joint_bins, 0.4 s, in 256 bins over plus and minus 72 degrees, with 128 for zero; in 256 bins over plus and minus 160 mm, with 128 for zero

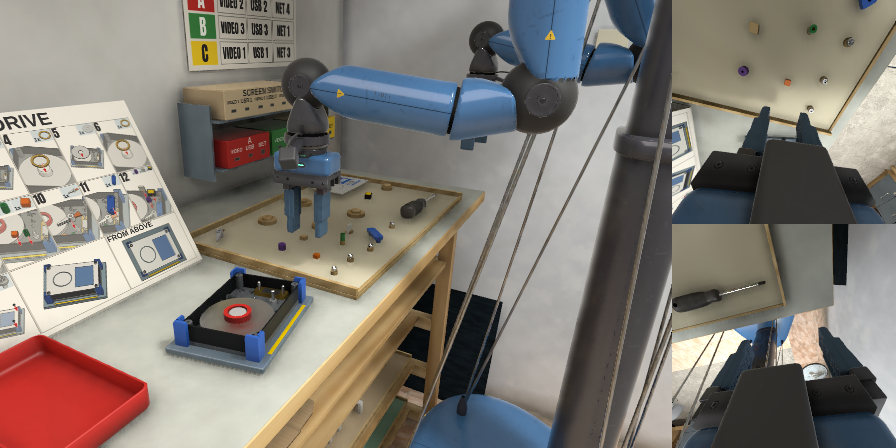R joints 4 -35 137 0 -102 -1, 220 -226 153, 0 0 -100, -6 -100 0, 94. L joints 16 -11 108 0 -97 -101, 357 294 81, 0 1 -100, -100 -9 0, 40. Torso joints 845. Base. Camera -31 899 360, 45 -82 -36, -87 -49 2

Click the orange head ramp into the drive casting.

128 128 128 128 128 128 255 114 127 125 128 131 150 108 128 128 128 128
